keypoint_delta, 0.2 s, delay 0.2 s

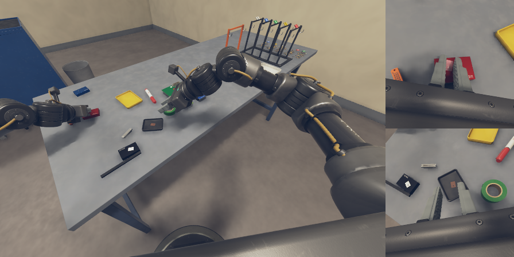R -115 368 436, -76 63 14, 19 0 98, 29. L -503 457 515, -12 61 78, 99 0 14, 14. Camera 488, 0 75 66, 100 0 0

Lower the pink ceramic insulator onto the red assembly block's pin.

R500500500 L500500500516500503483500498
